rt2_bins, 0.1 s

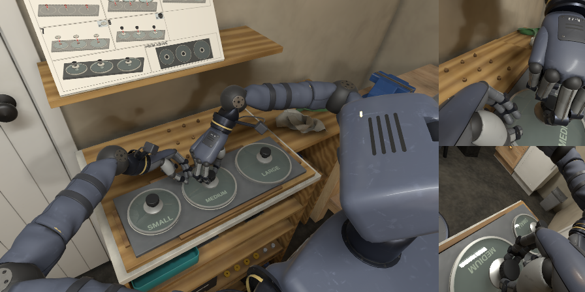R 438 24 82, 0 0 -100, -30 95 0, 25, tips 14 25 124, 23 64 125, 6 65 125, -10 41 58, -21 41 52. L 485 74 57, -47 -47 -75, -70 72 -1, 8, tips 15 -35 125, 23 -58 125, 6 -57 125, -10 -40 66, -21 -39 59. Base. Camera 11 306 671, 59 -43 -68, -54 -84 5

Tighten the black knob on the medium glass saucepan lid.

0 128 128 128 127 128 97 230 129 130 127 128 128 128 128 127 127 128 128 128 128 128 128 128 128 128 128 128 128 225 128 128 128 128 128 128 128 127 128 128 128 128 128 128 128 128 128 128
